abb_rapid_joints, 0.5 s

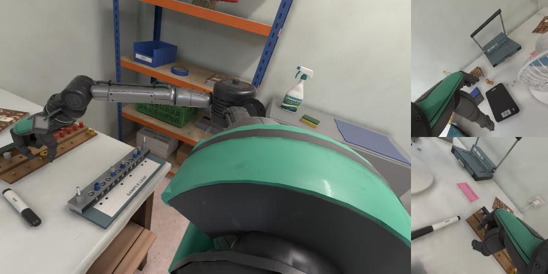R joints 93 78 -87 104 81 -44 9, 569 -329 833, 4 2 -100, 94 34 4, 14, tips 15 26 124, 15 68 126, 6 43 74, -10 40 66, -22 39 59. L joints 104 53 -45 106 73 -108 41, 515 242 1133, 0 0 -100, -100 0 0, 96, tips 15 12 123, 21 -106 124, 4 -106 125, -13 -107 122, -28 -104 102. Torso joints 166. Base. Head -72 30. Camera 128 -86 1226, 15 -82 -55, -93 -31 22
T_ROB_R: MoveAbsJ [93.2,78.0,-87.3,104.2,80.7,-44.5,9.1], vmax, fine, tool0;
T_ROB_R: g_MoveTo 14.2;
T_ROB_R: Set_thumb [14.6,26.3,124.4];
T_ROB_R: Set_index [15.1,67.9,125.7];
T_ROB_R: Set_middle [6.4,43.2,73.7];
T_ROB_R: Set_ring [-9.8,40.1,66.1];
T_ROB_R: Set_little [-21.5,38.6,59.4];
T_ROB_L: MoveAbsJ [103.6,53.4,-45.0,106.1,72.8,-108.4,41.4], vmax, fine, tool0;
T_ROB_L: g_MoveTo 96.0;
T_ROB_L: Set_thumb [15.1,12.0,123.1];
T_ROB_L: Set_index [21.1,-105.7,124.2];
T_ROB_L: Set_middle [4.0,-106.2,125.3];
T_ROB_L: Set_ring [-12.5,-106.9,121.5];
T_ROB_L: Set_little [-28.1,-104.4,102.2];
Set_torso [165.8];
Set_base [0.0,0.0,0.0];
Set_head [-71.9,30.0];

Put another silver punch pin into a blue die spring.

T_ROB_R: MoveAbsJ [92.7,59.0,-84.6,79.2,85.1,-45.6,0.4], vmax, fine, tool0;
T_ROB_R: g_MoveTo 14.6;
T_ROB_R: Set_thumb [14.7,26.3,124.4];
T_ROB_R: Set_index [15.0,67.6,125.6];
T_ROB_R: Set_middle [6.3,43.4,74.0];
T_ROB_R: Set_ring [-9.8,40.2,65.4];
T_ROB_R: Set_little [-21.3,38.7,59.6];
T_ROB_L: MoveAbsJ [103.7,53.4,-44.9,106.1,72.8,-108.6,41.4], vmax, fine, tool0;
